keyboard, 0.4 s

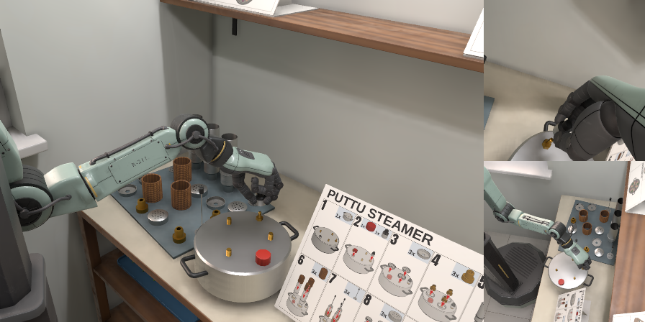R 60 585 858, 19 98 4, 96 -20 20, 11, tips 21 44 146, 32 74 149, 8 74 149, -13 51 67. Base. Camera 752, 2 49 87, 100 -3 0

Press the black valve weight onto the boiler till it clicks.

> d1 f3 s1 x11
